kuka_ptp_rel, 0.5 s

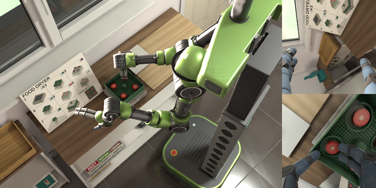R joints -38 32 56 -40 -91 -85, 571 78 133, 0 0 -100, -56 83 0, 36, tips 0 -27 145, 12 26 146, -12 26 146. L joints 39 -2 129 0 -109 -21, 467 489 320, 78 32 -54, -54 -9 -83, 126, tips 0 75 145, 12 -74 147, -12 -74 147. Torso joints 701. Camera -195 824 1763, 32 -37 -87, -80 -59 -5

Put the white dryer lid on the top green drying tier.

R: PTP_REL {A1 10.84, A2 -5.23, A3 6.81, A4 0.25, A5 6.18, A6 -9.85}
R: GRIP(36.4)
L: PTP_REL {A1 0.07, A2 0.05, A3 -0.10, A4 0.04, A5 0.03, A6 -0.05}
